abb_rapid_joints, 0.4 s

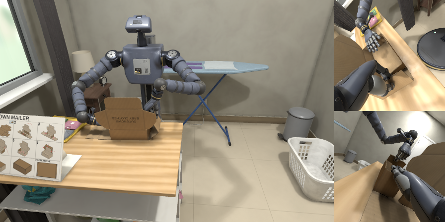R joints 53 42 -74 75 142 -61 -90, 497 -100 13, -14 54 -83, 2 84 54, 28, tips 49 106 74, 26 143 97, 4 153 102, -17 145 98, -39 124 84. L joints 59 38 -53 100 80 -92 -34, 496 151 111, -1 28 -96, -5 96 28, 0, tips 15 -37 124, 24 -52 126, 6 -52 124, -10 -42 56, -22 -42 51. Torso joints 620. Base. Camera 1597 385 745, -87 -13 -47, -12 99 -3
T_ROB_R: MoveAbsJ [52.9,42.3,-73.7,74.7,142.3,-61.0,-90.1], vmax, fine, tool0;
T_ROB_R: g_MoveTo 27.8;
T_ROB_R: Set_thumb [49.0,105.6,74.3];
T_ROB_R: Set_index [26.3,143.2,97.2];
T_ROB_R: Set_middle [4.2,153.5,101.7];
T_ROB_R: Set_ring [-17.5,144.7,97.7];
T_ROB_R: Set_little [-39.5,123.6,84.0];
T_ROB_L: MoveAbsJ [58.7,37.7,-52.7,100.3,79.9,-92.3,-34.0], vmax, fine, tool0;
T_ROB_L: g_MoveTo 0.0;
T_ROB_L: Set_thumb [14.7,-37.1,124.0];
T_ROB_L: Set_index [23.9,-51.6,125.6];
T_ROB_L: Set_middle [6.4,-52.4,124.5];
T_ROB_L: Set_ring [-10.4,-42.4,56.2];
T_ROB_L: Set_little [-21.9,-41.9,51.2];
Set_torso [619.9];
Set_base [0.0,0.0,0.0];

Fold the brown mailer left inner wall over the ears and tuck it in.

T_ROB_R: MoveAbsJ [52.0,42.0,-73.8,74.2,142.0,-60.8,-91.5], vmax, fine, tool0;
T_ROB_R: g_MoveTo 29.9;
T_ROB_R: Set_thumb [50.4,103.8,76.7];
T_ROB_R: Set_index [26.3,143.3,97.1];
T_ROB_R: Set_middle [4.2,153.3,102.0];
T_ROB_R: Set_ring [-17.7,144.6,97.7];
T_ROB_R: Set_little [-39.6,121.8,86.0];
T_ROB_L: MoveAbsJ [58.9,37.5,-52.8,99.9,79.9,-92.4,-34.2], vmax, fine, tool0;
T_ROB_L: g_MoveTo 14.5;
T_ROB_L: Set_thumb [14.7,-27.4,124.1];
T_ROB_L: Set_index [23.7,-62.4,126.1];
T_ROB_L: Set_middle [6.4,-63.2,125.0];
T_ROB_L: Set_ring [-10.5,-41.5,57.5];
T_ROB_L: Set_little [-21.2,-41.0,51.9];
